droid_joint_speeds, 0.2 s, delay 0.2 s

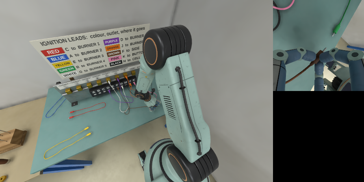R joints -3 32 128 128 -38 42, 323 -105 877, -16 -49 -86, -97 -10 24, 10, tips 0 -14 132, 10 5 130, -11 8 132. Torso joints 301. Base. Camera 41 181 1547, 57 -24 -78, -38 -92 0

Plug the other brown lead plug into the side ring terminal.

[-0.11, -0.48, 0.22, -0.47, 0.05, -0.47, 1.00, 0.000, 0.000, 0.000, 0.000, 0.000, 0.000, 0.000, 0.000, 0.000, 0.000, 0.000, 0.000, 0.00]
